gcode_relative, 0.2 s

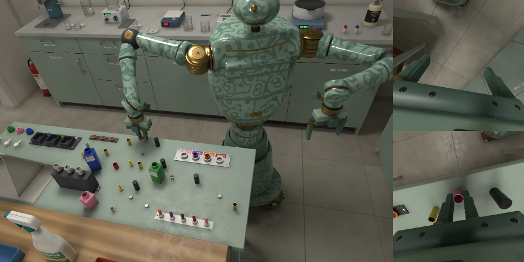R 151 -550 28, -1 0 -100, 35 94 0, 20. L 399 199 132, 0 0 -100, 0 100 0, 110. Base. Camera 1125 -323 952, -72 2 -69, 12 99 -9

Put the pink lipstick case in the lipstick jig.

T1 G91 G1 X2.4 Y1.7 Z19.7 A0.0 B0.0 C0.0 S15.1
